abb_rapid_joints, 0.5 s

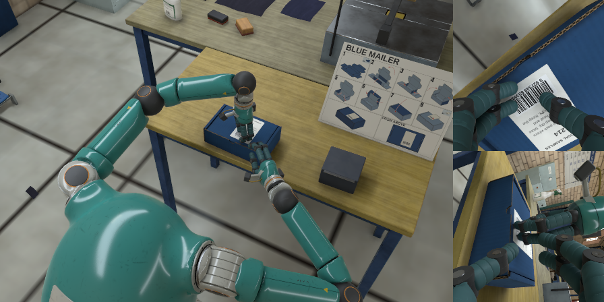R joints 50 74 -17 136 49 -24 41, 519 -95 910, 62 77 -15, 25 -1 97, 21, tips 0 -20 146, 12 18 146, -12 19 146. L joints 130 33 -70 65 -87 101 113, 589 -13 886, 3 3 -100, 62 78 5, 24, tips 0 21 146, 12 -20 147, -12 -20 146. Torso joints 300. Base. Camera -284 -489 1976, 55 34 -77, 51 -86 -1
T_ROB_R: MoveAbsJ [50.5,74.3,-16.6,135.5,48.5,-23.8,40.5], vmax, fine, tool0;
T_ROB_R: g_MoveTo 21.2;
T_ROB_R: Set_thumb [0.0,-19.7,145.7];
T_ROB_R: Set_index [11.5,18.4,146.3];
T_ROB_R: Set_middle [-11.5,18.7,146.1];
T_ROB_L: MoveAbsJ [130.4,32.5,-70.5,65.4,-86.6,101.3,113.4], vmax, fine, tool0;
T_ROB_L: g_MoveTo 23.6;
T_ROB_L: Set_thumb [0.0,21.0,145.7];
T_ROB_L: Set_index [11.5,-19.9,146.8];
T_ROB_L: Set_middle [-11.5,-19.6,146.4];
Set_torso [299.5];
Set_base [0.0,0.0,0.0];

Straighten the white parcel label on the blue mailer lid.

T_ROB_R: MoveAbsJ [50.5,74.3,-16.7,135.4,48.6,-23.8,40.5], vmax, fine, tool0;
T_ROB_R: g_MoveTo 21.7;
T_ROB_R: Set_thumb [0.0,-20.1,145.7];
T_ROB_R: Set_index [11.5,18.2,146.2];
T_ROB_R: Set_middle [-11.5,18.3,146.1];
T_ROB_L: MoveAbsJ [131.0,31.9,-72.0,66.2,-88.4,101.6,114.4], vmax, fine, tool0;
T_ROB_L: g_MoveTo 23.8;
T_ROB_L: Set_thumb [0.0,21.4,145.4];
T_ROB_L: Set_index [11.5,-20.4,146.6];
T_ROB_L: Set_middle [-11.5,-20.7,146.9];
